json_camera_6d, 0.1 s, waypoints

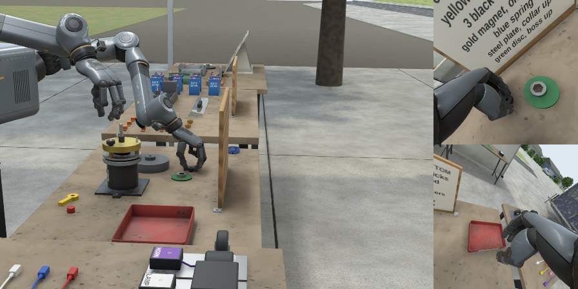R -271 -80 1389, -1 96 27, 77 18 -61, 33, tips 17 22 123, 26 71 125, 6 72 125, -13 41 67. L -86 75 1871, 0 96 26, -99 -4 12, 17, tips 17 -29 123, 25 -64 124, 6 -61 124, -14 -43 56. Base. Camera 591, 1 -96 -27
{"right": {"position": [-0.271, -0.080, 1.389], "rotation": [0.639, -0.202, 0.742, 0.769, 0.176, -0.614], "gripper": 0.033, "thumb": [0.017, 0.022, 0.123], "index": [0.026, 0.071, 0.125], "middle": [0.006, 0.072, 0.125], "ring": [-0.013, 0.041, 0.067]}, "left": {"position": [-0.086, 0.075, 1.871], "rotation": [-0.127, 0.261, -0.957, -0.992, -0.037, 0.121], "gripper": 0.017, "thumb": [0.017, -0.029, 0.123], "index": [0.025, -0.064, 0.124], "middle": [0.006, -0.061, 0.124], "ring": [-0.014, -0.043, 0.056]}, "base": [0.000, 0.000, 0.000]}

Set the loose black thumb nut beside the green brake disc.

{"right": {"position": [-0.271, -0.080, 1.389], "rotation": [0.639, -0.207, 0.741, 0.769, 0.175, -0.615], "gripper": 0.033, "thumb": [0.017, 0.022, 0.124], "index": [0.025, 0.071, 0.125], "middle": [0.006, 0.071, 0.125], "ring": [-0.013, 0.040, 0.066]}, "left": {"position": [-0.086, 0.073, 1.870], "rotation": [-0.114, 0.261, -0.959, -0.993, -0.038, 0.107], "gripper": 0.023, "thumb": [0.017, -0.026, 0.123], "index": [0.025, -0.068, 0.124], "middle": [0.006, -0.064, 0.124], "ring": [-0.013, -0.042, 0.056]}, "base": [0.000, 0.000, 0.001]}
